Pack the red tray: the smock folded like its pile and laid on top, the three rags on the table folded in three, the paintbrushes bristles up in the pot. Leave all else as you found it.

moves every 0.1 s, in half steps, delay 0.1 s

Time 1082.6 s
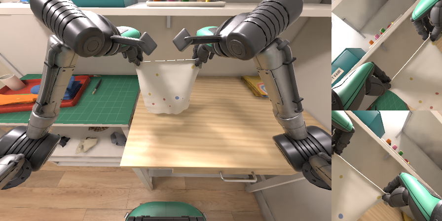C547 R525540342500588547489453588000t515541624i522550626m505548625r487547622l472549609e588567280 L476540342500588547476546414000t515456624i522449626m505451625r487453622l473451609e413568280 E500536

B500524500
B500532500
B500539500
R498500500500500500500 B501545500
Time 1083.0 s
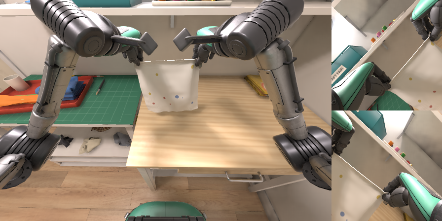C547 R525540342500588547489453588000t515541624i522550626m505548625r487547622l472549609e587567280 L476540342499588547476546414000t515456624i522449626m505451625r487453622l473451609e412567280 E500536

B501551500
B501556500
B500560500
B500563500
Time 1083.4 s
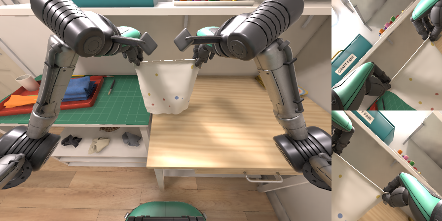C547 R525540342500588547489453588000t515541624i522550626m505548625r487547622l472549609e587567279 L476540342499588547476545414000t515456624i522449626m505451625r487453622l473451609e412567279 E500536

R498498498 B500565500
B500566500
B500566500
B501564501
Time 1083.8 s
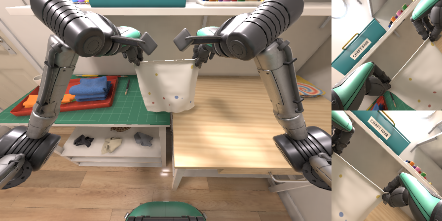C547 R525540342500588547489453588000t515541624i522550626m505548625r487547622l472549609e584567280 L476540342500588547476546414000t515456624i522449626m505451625r487453622l473451609e409567279 E500536

B501562501
B500560500
B500556500
B500550500
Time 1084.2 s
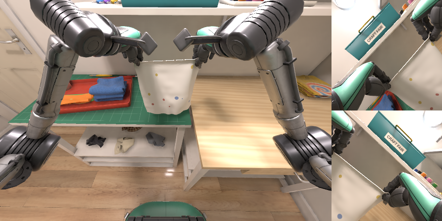C547 R525540342500588547489453588000t515541624i522550626m505548625r487547622l472549609e585567279 L476540342500588547476546414000t515456624i522449626m505451625r487453622l473451609e410567279 E500536

B501544500
B500538500
B500531500
B500524500
